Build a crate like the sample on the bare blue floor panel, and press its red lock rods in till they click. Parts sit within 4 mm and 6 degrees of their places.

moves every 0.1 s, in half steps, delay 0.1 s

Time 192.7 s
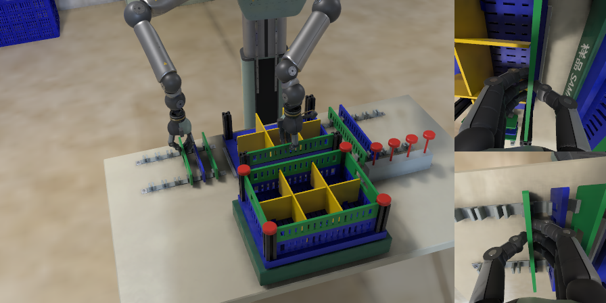C540 R436816625500600501596500527002t500489644i523509646m500509646r477508646e406693671 L540794596497600506525507404002t500511644i523491646m500492646r477492646e574689654

R502420502 L503494505i500499500m500499500r500499500
R503398505e482458521 L503494505
R511382506e482456521 L503494505t500500499i500499500m500499500r500499500
R525378507e489458516 L503490505m500499500r500499500
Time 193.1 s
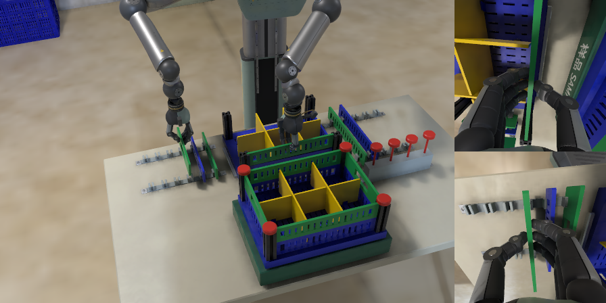C540 R436797625499600501596500527002t500489644i523508646m500509646r477509646e401683678 L540793596497600506525507403006t500513645i523489647m500490647r477490647e574688654

R553388512e498464502 L505472505t500504499i500495499m500495499r500495499
R580406516e514472480 L510452510500496498500t500510500i500491499m500491499r500491499
R602438522502500498500e528480463 L530450532500482498500t500513501i500488500m500488500r500488500
R613464524e539482449 L553454553498468498500t500513501i500487501m500487501r500487501
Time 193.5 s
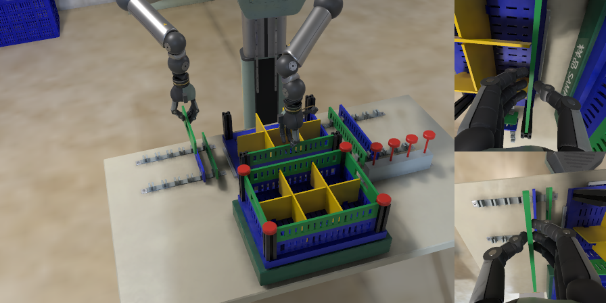C540 R449775627500600501596500527002t500489644i523508646m500509646r477509646e403677675 L541787598498600506528507404017t500519644i523484646m500484646r477484646e582681653

R624482524500500498500e556472436 L574470570498456498500e631478499
R628492525e567474430 L584496582498446498500t500505500m500494500r500494500e633504510
R629496528500500498500e576486427 L590516589498442498500e632516524
R629494528e583494431 L588516589498442498500e619516528
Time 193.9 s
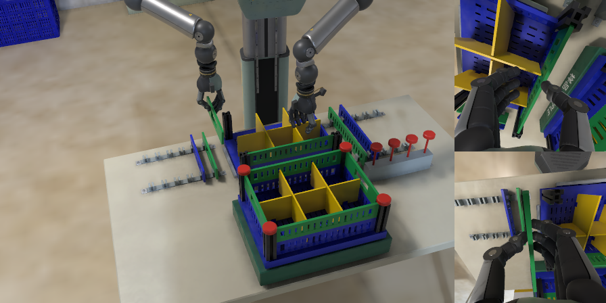C540 R476772632500600501596499527002t500489644i523509646m500509646r477509646e417672661 L557783613499600504560504420038t500529645i523474647m500473647r477473647e612679655

R625496527500500498500e589498434 L585518588498442498500e607518535
R625496527501500496500e596500439 L586518588498442498500
R627496527e607502444 L588518589498442498500
R629496528500500498500e610502450 L588518589498442500500
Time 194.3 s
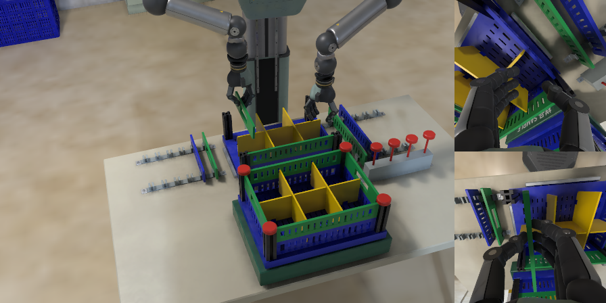C540 R500771637502600502596498527002t500489644i523509646m500509646r477509646e432672650 L574786629499600502586502449039t500529645i523473647m500472647r477473646e631681662

R629494526e618482460 L588518589500442500500
R627494527500500498500e620478471 L587518587500442498500
R625494527e618496479 L585524584498442498500
R625496527501500496500e616506488 L579532583498444500500
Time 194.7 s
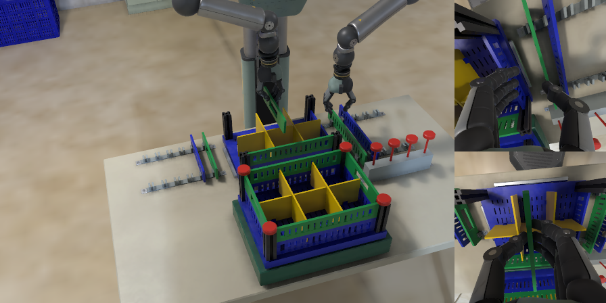C540 R531771643503600502596497527002t500489644i523509646m500509646r477509646e465669640 L596791650500600501600500496039t500529645i523473647m500472647r477472646e656686682

R623496526 L561548565498456500500e551538571
R621494526 L542566545500472500500
R611500524 L522564525500484500500
R598510519499500496500 L506550509
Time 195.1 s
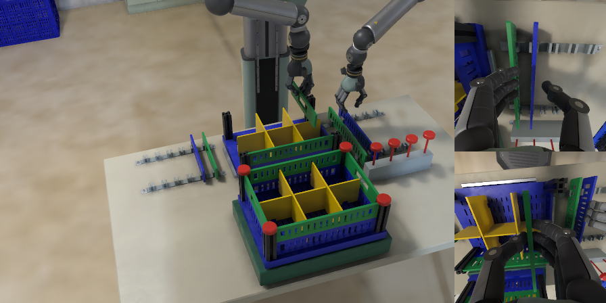C540 R556770648504600502596496526002t500489644i523509646m500509646r477509646e485670640 L608802662499600500597500524039t500529645i523473647m500472647r477472646e663692693

R566520515 L498528502
R535528509
R511522504
L497496504
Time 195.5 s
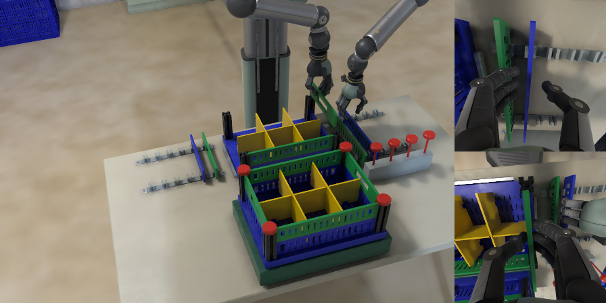C540 R573775651505600502596495527002t500489644i523508646m500509646r477509646e501676643 L610809663500600500596500527039t500529645i523473647m500472647r477472646e663696694

Rt500527484i500484492m500484492r500482491
hold
hold
hold
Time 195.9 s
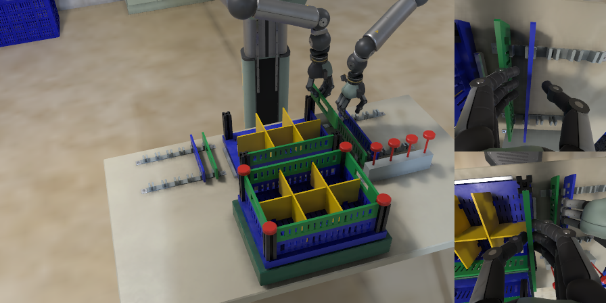C540 R573776651505600502596494527002t500489644i523508646m500508646r477508646e500676643 L610809663500600500596500527039t500529645i523473647m500472647r477472646e663696694

L496498499
R493498503 L494498499
L494498499
R494500501
hold
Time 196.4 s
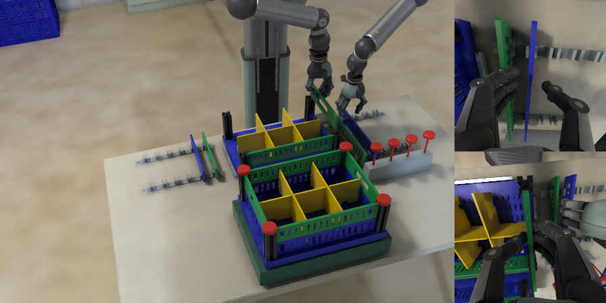C540 R572776651505600502596494527002t500489644i523508646m500508646r477508646e500676643 L609809663500600500596500527039t500529645i523473647m500472647r477472646e663696693

R498498502
hold
R499500504 L498498502
R502504502500502498500
R502508502
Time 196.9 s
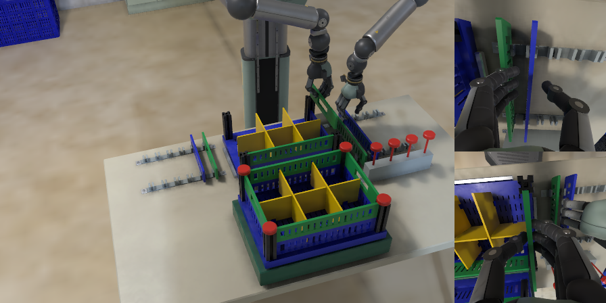C540 R572776651506600502596494526002t500489644i523508646m500508646r477508646e500677643 L609809663500600500596500527039t500529645i523473647m500472647r477472646e663696693

R500508502
R498506502
R498506502
R497508504
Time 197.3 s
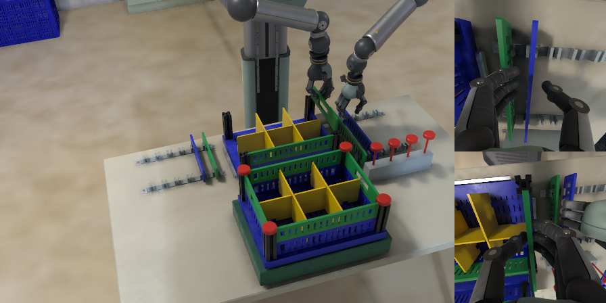C540 R573778651506600502596493526002t500489644i523508646m500508646r477508646e500678643 L609809663500600500596500527039t500529645i523473647m500472647r477472646e663696693

R497508504
R498508502
R498508502
hold
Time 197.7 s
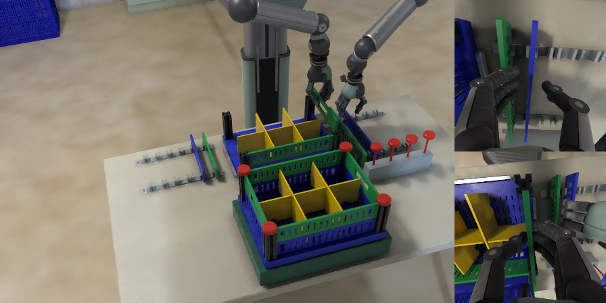C540 R573781651506600502596494526002t500489644i523508646m500508646r477508646e501680643 L609809663500600500596500527039t500529645i523473647m500472647r477472646e663696693

R498500502
hold
hold
R495514503 L504502480500498500500t500499500i500502500m500501500r500501500
R495530503 L511506455t500496500i500505500m500505500r500504500
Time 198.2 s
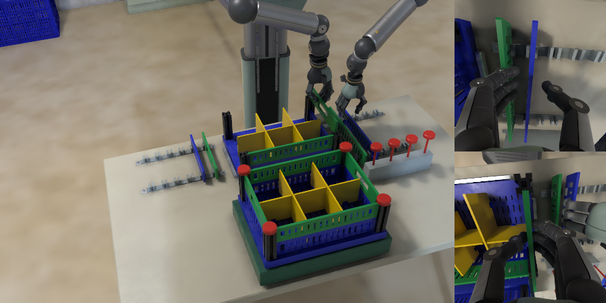C540 R573782651506600502596493526002t500489644i523508646m500508646r477508646e501681643 L609809662500600500596500527039t500529645i523473647m500472647r477472646e662696693

R496540501e510518502 L515512434i500506500r500505500
R496542499e509520504 L517518426t500496500i500506500m500505500
R498534502 L514524442t500496500i500506500m500505500r500505500
R498524502 L509524467t500496500i500506500m500505500r500504500
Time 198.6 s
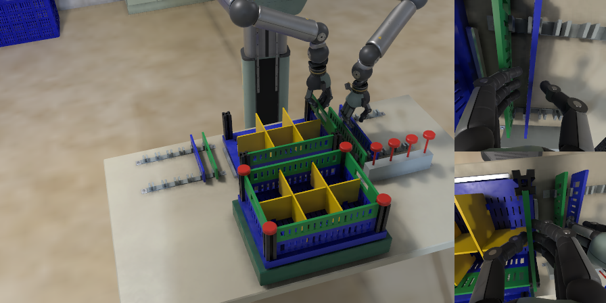C540 R572790651506600502596494526002t500489644i523508646m500508646r477509646e502684644 L612812649499600500596500527031t500526645i523479647m500477647r477477646e659697688

R497518504 L502514488t500496500i500506500m500505500r500504500
R497514504 L498504500t500496500i500506500m500505500r500505500
R498506502 Lt500496500i500506500m500505500
L498498502t500496500i500506500m500505500r500505500
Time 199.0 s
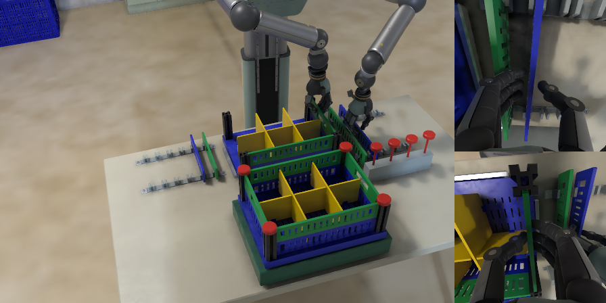C540 R573795651506600502596493526002t500489644i523508646m500508646r477508646e503687644 L614816645499600500596500527020t500521645i523486647m500483647r477482646e657699686

R496500501 Lt500496500i500506499m500505500r500505500
Lt500496500i500506499m500505500r500505500
Lt500496500i500506500m500505500r500505500
Lt500496500i500502500m500505500r500505500
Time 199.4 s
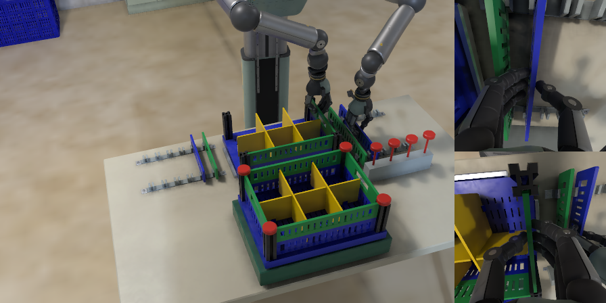C540 R572795651506600502596493526002t500489644i523508646m500508646r477508646e502687644 L614816645500600500596500527012t500517645i523492647m500488647r477487646e657699686

Lt500501500i500499500m500506500r500505500
Lm500505500r500505500
Lm500501499r500505500
Lt500488496i500508497m500505497r500504498
